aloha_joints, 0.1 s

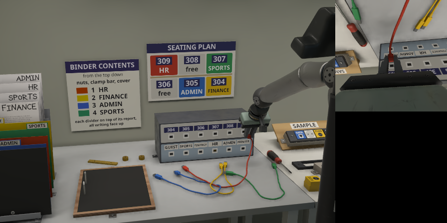R joints -4 9 9 110 -16 30 24, 581 90 126, 54 0 -84, -1 100 0, 14. Torso joints 313. Camera -736 636 625, 95 -15 -27, -16 -99 -1
[-0.067, 0.157, 0.158, 1.916, -0.284, 0.524, 0.418, 0.13, 0.313]

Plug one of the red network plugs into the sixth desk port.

[-0.060, 0.189, 0.156, 1.870, -0.278, 0.534, 0.399, 0.00, 0.313]
